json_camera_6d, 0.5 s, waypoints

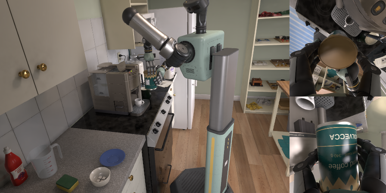R 51 -125 1569, -65 67 -36, 66 25 -71, 92, tips 0 -56 145, 23 53 147, 0 54 147, -23 52 147. L 38 -199 1533, 8 92 40, -24 -37 90, 101, tips 0 60 146, 23 -53 148, 0 -59 147, -23 -55 147. Base. Camera 790, -9 -91 -41
{"right": {"position": [0.051, -0.125, 1.569], "rotation": [0.381, 0.697, 0.607, 0.660, 0.255, -0.707], "gripper": 0.092, "thumb": [0.000, -0.056, 0.145], "index": [0.023, 0.053, 0.147], "middle": [0.000, 0.054, 0.147], "ring": [-0.023, 0.052, 0.147]}, "left": {"position": [0.038, -0.199, 1.533], "rotation": [-0.969, 0.164, -0.187, -0.236, -0.368, 0.899], "gripper": 0.101, "thumb": [0.000, 0.060, 0.146], "index": [0.023, -0.053, 0.148], "middle": [0.000, -0.059, 0.147], "ring": [-0.023, -0.055, 0.147]}, "base": [0.000, 0.000, 0.000]}

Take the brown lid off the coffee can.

{"right": {"position": [0.051, -0.126, 1.569], "rotation": [0.381, 0.695, 0.609, 0.661, 0.256, -0.705], "gripper": 0.077, "thumb": [0.000, -0.019, 0.141], "index": [0.023, 0.032, 0.147], "middle": [0.000, 0.033, 0.147], "ring": [-0.023, 0.030, 0.146]}, "left": {"position": [0.037, -0.211, 1.528], "rotation": [-0.969, 0.163, -0.186, -0.234, -0.366, 0.901], "gripper": 0.086, "thumb": [0.000, 0.024, 0.144], "index": [0.023, -0.036, 0.147], "middle": [0.000, -0.035, 0.147], "ring": [-0.023, -0.035, 0.147]}, "base": [0.000, 0.000, 0.000]}
